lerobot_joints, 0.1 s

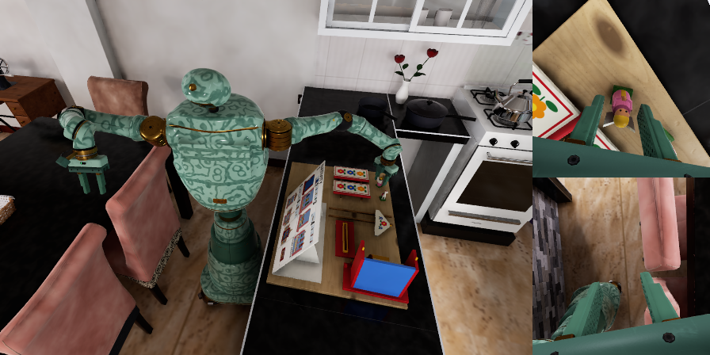R joints 54 99 -22 136 -114 112 5, 310 -381 365, 33 0 -94, 0 -100 0, 46. L joints 95 125 -135 48 -76 68 -162, -128 765 55, 0 1 -100, 84 54 1, 41. Torso joints 446. Base. Camera 980 252 1071, -73 -5 -68, -6 100 -1
{"right_j1.pos": 54.4, "right_j2.pos": 99.1, "right_j3.pos": -22.4, "right_j4.pos": 135.8, "right_j5.pos": -113.9, "right_j6.pos": 111.6, "right_j7.pos": 5.4, "right_grip.pos": 41, "left_j1.pos": 94.8, "left_j2.pos": 124.8, "left_j3.pos": -135.3, "left_j4.pos": 47.7, "left_j5.pos": -76.3, "left_j6.pos": 68.1, "left_j7.pos": -162.2, "left_grip.pos": 37, "t1.pos": 446.0, "forward.pos": 0.0, "left.pos": 0.0, "turn_left.pos": 0.0}

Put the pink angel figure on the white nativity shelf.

{"right_j1.pos": 54.4, "right_j2.pos": 99.1, "right_j3.pos": -22.4, "right_j4.pos": 135.8, "right_j5.pos": -113.9, "right_j6.pos": 111.6, "right_j7.pos": 5.4, "right_grip.pos": 41, "left_j1.pos": 94.8, "left_j2.pos": 124.8, "left_j3.pos": -135.3, "left_j4.pos": 47.8, "left_j5.pos": -76.3, "left_j6.pos": 68.1, "left_j7.pos": -162.2, "left_grip.pos": 13, "t1.pos": 446.0, "forward.pos": 0.0, "left.pos": 0.0, "turn_left.pos": 0.0}
